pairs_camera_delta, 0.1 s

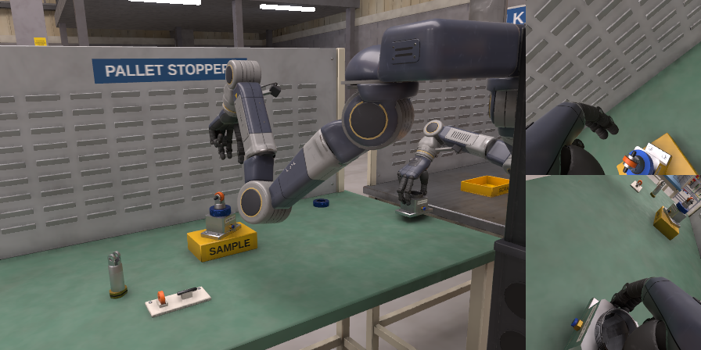R 499 78 1346, 4 98 22, -87 14 -47, 58, tips 15 10 125, 24 83 125, 6 83 125, -9 41 57, -21 40 52. L -79 -50 1087, 4 98 21, 48 17 -86, 75, tips 15 -1 124, 24 -89 125, 6 -93 125, -10 -40 66, -21 -39 60. Base. Camera 455, -4 -98 -22

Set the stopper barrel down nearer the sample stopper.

R: position x=-19 y=-17 z=-14 grip=-15 thumb thumb_x=+2 thumb_y=+32 thumb_z=-6 index index_x=-1 index_y=-17 index_z=-2 middle middle_x=-1 middle_y=-17 middle_z=-3 ring ring_x=-1 ring_y=+1 ring_z=-1 little little_x=+0 little_y=+0 little_z=+0 | L: position x=-27 y=+21 z=-22 rotation rx=+0.2 ry=+0.0 rz=+0.0 grip=-21 thumb thumb_x=+0 thumb_y=-13 thumb_z=+0 index index_x=+0 index_y=+6 index_z=+0 middle middle_x=+0 middle_y=+12 middle_z=+0 ring ring_x=+0 ring_y=+0 ring_z=+0 little little_x=+0 little_y=+0 little_z=+0 | base forward=+0 left=+0 turn_left=+0.0
